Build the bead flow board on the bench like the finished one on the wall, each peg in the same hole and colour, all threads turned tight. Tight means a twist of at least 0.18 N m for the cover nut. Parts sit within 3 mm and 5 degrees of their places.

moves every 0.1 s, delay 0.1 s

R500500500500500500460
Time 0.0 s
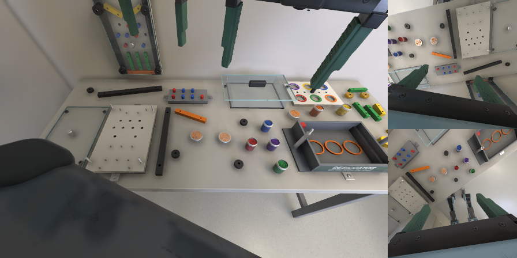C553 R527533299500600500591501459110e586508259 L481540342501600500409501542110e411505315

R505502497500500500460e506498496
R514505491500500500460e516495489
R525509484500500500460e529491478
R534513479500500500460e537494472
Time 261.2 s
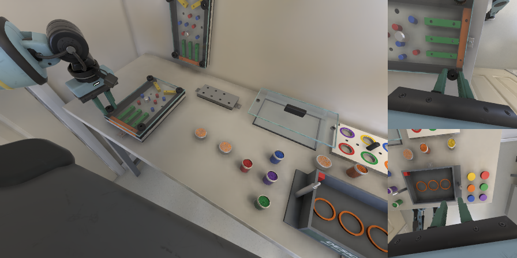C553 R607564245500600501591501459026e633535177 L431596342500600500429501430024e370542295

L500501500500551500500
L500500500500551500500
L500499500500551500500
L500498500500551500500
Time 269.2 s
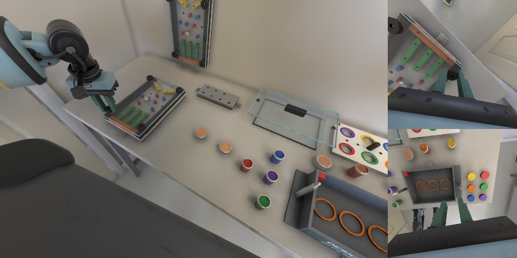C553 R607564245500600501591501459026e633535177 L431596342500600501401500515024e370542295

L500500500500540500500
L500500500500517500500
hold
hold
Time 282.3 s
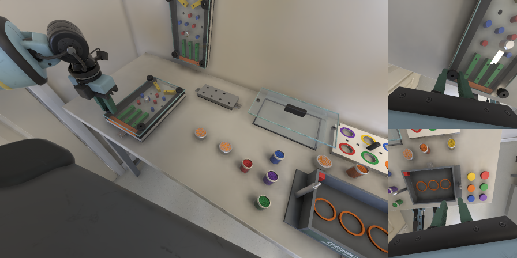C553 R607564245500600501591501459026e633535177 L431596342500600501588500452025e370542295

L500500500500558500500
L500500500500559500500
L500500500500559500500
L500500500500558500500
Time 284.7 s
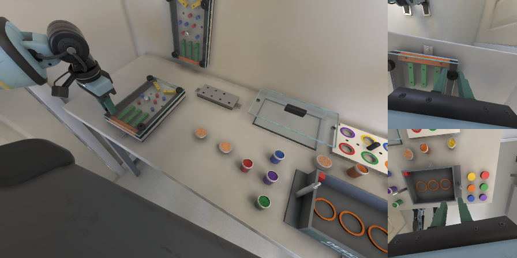C553 R607564245500600501591501459026e633535177 L431596342500600501420500560025e370542295

L500500500500505500500
hold
hold
L500500500500501500525
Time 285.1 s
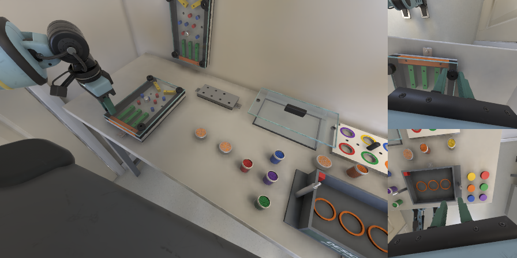C553 R607564245500600501591501459026e633535177 L431596342500600501423500564025e370542295

hold
hold
hold
hold
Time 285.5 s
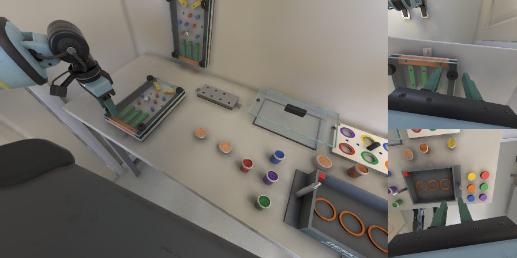C553 R607564245500600501591501459026e633535177 L431596342500600501423500564050e370542295

hold
L500497500
L499489500
L498480498
L496472493
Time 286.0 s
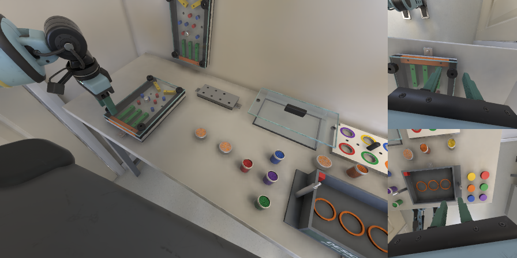C553 R607564245500600501591501459026e633535177 L431593342500600501424500564050e370542295

L492467486
L486465478
L483465473
L482467471
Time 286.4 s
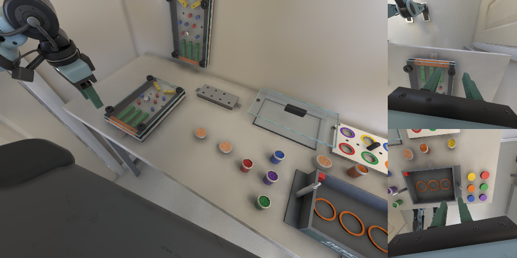C553 R607564245500600501591501459026e633535177 L427579334500600501423500564050e367539290

L483471472
L486476476
L489480481
L492485487
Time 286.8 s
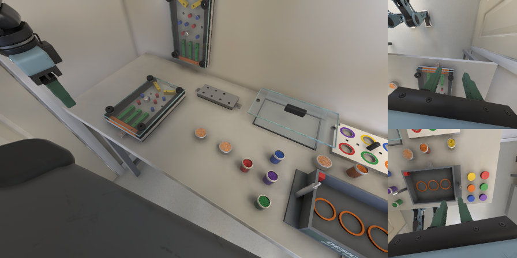C553 R607564245500600501591501459026e633535177 L420568323500600501424500564050e361537281

L494491492
L497496496
hold
hold
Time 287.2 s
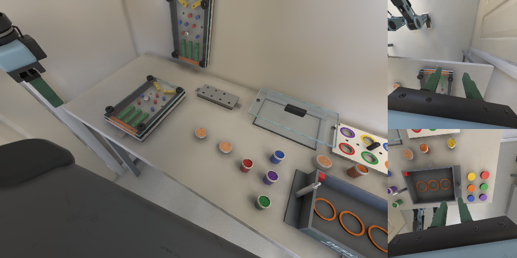C553 R607564245500600501591501459026e633535177 L418564320500600501424500564050e360537278

hold
hold
hold
hold
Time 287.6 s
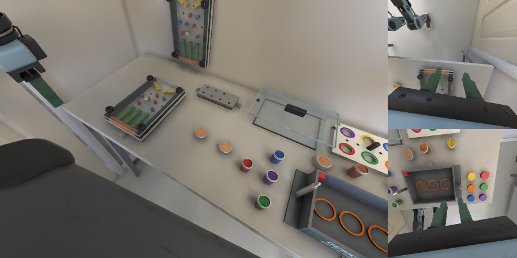C553 R607564245500600501591501459026e633535177 L418564320500600501424500564050e360537278

hold
hold
hold
hold
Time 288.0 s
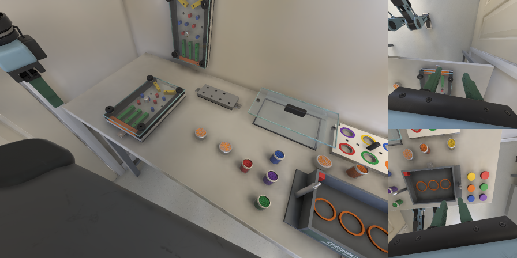C553 R607564245500600501591501459026e633535177 L418564320500600501423500564050e360537278

done
